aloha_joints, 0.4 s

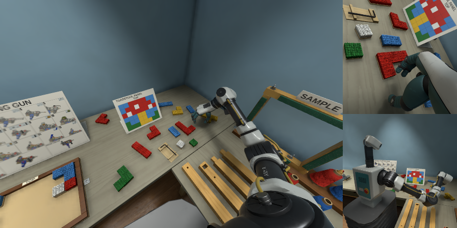R joints 29 53 86 84 -92 -57, 481 -444 73, 0 0 -100, 49 87 0, 49, tips 15 15 124, 24 79 126, 6 78 126, -10 40 66, -22 39 60. Torso joints 258. Base. Head -26 38. Camera 123 -43 600, 64 -34 -69, -43 -90 4
[0.511, 0.925, 1.502, 1.474, -1.603, -0.997, 0.51, 0.015, 0.015, 0.124, 0.024, 0.079, 0.126, 0.006, 0.078, 0.126, -0.010, 0.040, 0.066, -0.022, 0.039, 0.060, 0.258, 0.000, 0.000, 0.000, -0.450, 0.659]

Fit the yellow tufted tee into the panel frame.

[0.567, 0.931, 1.375, 1.439, -1.586, -1.009, 0.51, 0.015, 0.015, 0.124, 0.024, 0.079, 0.126, 0.006, 0.079, 0.126, -0.010, 0.040, 0.066, -0.021, 0.039, 0.059, 0.258, 0.000, 0.000, 0.000, -0.449, 0.658]
